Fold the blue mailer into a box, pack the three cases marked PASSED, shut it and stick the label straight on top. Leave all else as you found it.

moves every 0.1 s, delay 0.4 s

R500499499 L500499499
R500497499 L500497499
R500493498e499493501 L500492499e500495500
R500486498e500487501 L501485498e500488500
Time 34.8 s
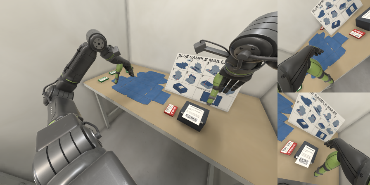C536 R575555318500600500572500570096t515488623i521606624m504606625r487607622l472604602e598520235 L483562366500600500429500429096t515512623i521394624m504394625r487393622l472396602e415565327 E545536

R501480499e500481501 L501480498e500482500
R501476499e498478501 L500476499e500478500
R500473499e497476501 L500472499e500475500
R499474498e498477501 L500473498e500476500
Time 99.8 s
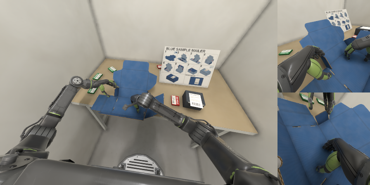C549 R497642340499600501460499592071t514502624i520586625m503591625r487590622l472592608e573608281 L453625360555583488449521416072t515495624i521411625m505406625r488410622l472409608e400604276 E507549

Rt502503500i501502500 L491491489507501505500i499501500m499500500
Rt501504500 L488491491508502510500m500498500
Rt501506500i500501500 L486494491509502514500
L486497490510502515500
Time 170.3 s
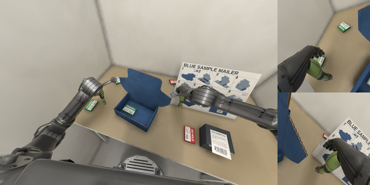C549 R565614335501599514512486598079t515500624i521594625m504594625r488594622l473592608e626568262 L437621342500600500566500425079t515501625i522406625m504406625r488405622l472404606e403606277 E507549

L474510505500481500500e496491504
L484506503500488500500e498495503
L493503501500494501500
L498500499
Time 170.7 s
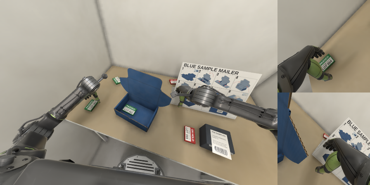C549 R565614335501599514512486598079t515500624i521594625m504594625r488594622l473592608e626568262 L420628346500600500591499458079t515501625i522406625m504406625r488405622l472404606e396599278 E507549

hold
hold
hold
hold
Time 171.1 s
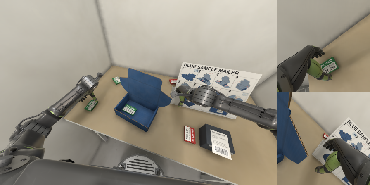C549 R565614335501599514512486598079t515500624i521594625m504594625r488594622l473592608e626568262 L416630347500600500595500469079t515501625i522406625m504406625r488405622l472404606e396597279 E507549

hold
L501499499
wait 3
L499508498500499499500
L497518497
L496524497500499500500
L497524498
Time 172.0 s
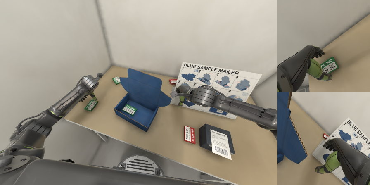C549 R565614335501599514512486598079t515500624i521594625m504594625r488594622l473592608e626568262 L416630347500600500595500469079t515501625i522406625m504406625r488405622l472404606e396597279 E507549

L499519498
L500511499e500501499
L500504499501499500500
hold
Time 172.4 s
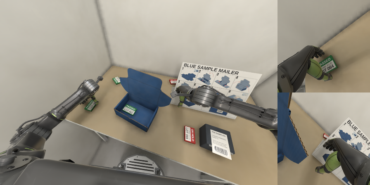C549 R565614335501599514512486598079t515500624i521594625m504594625r488594622l473592608e626568262 L415638346500600499595500470079t515501625i522406625m504406625r488405622l472404606e396599276 E507549

hold
hold
Lt500489500i499512500m500512501r500511500l501519503
hold
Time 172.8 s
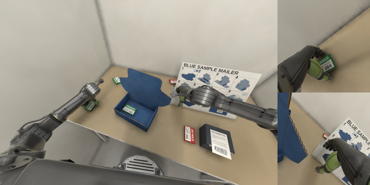C549 R565614335501599514512486598079t515500624i521594625m504594625r488594622l473592608e626568262 L414642347499600501596501471079t515501625i522406625m504406625r488405622l472404606e396600275 E507549

Lt500489500i500511500m500512500r500511500
Lt499500500i500510500m500512500r500511500
Lt500504500i500505500m500512500r500505500
L502502498i500500499m500512500r500505500
Lt500496500i500501500m500500499r500501499l500497500
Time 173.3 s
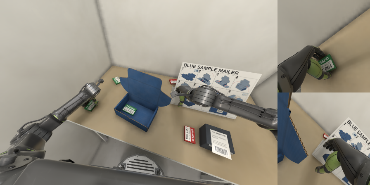C549 R565614335501599514512486598079t515500624i521594625m504594625r488594622l473592608e626568262 L414642347499600501596501471062t515492625i521418626m504410626r488416622l473422609e396600275 E507549

Lt500489499i500503499m500501499r500502499
Lt500483499i500507500m500501500
Lm500502500
Lt500485499i500511499m500505500l500503500
